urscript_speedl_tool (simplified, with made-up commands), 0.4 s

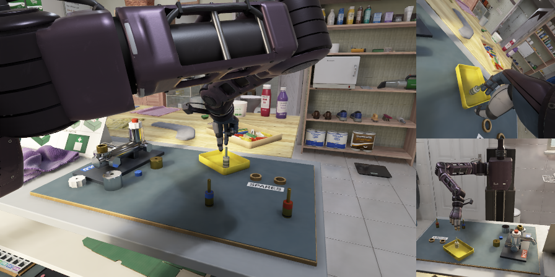R 40 240 710, 6 100 6, 23 -8 97, 31, tips 13 17 104, 20 61 105, 5 61 105, -8 34 55, -18 32 50. Base. Camera 1155, 0 30 95, 100 1 0

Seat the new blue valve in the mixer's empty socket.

speedl(in_tool([0.008, -0.245, -0.009, 0.11, 0.07, -0.17]), a=5)
rq_move(155)
set_thumb([0.000, 0.000, 0.000])
set_index([0.000, 0.000, 0.000])
set_middle([0.000, 0.000, 0.000])
set_ring([0.000, 0.000, 0.000])
set_little([0.000, 0.000, 0.000])
set_base([0.000, 0.000, 0.000])
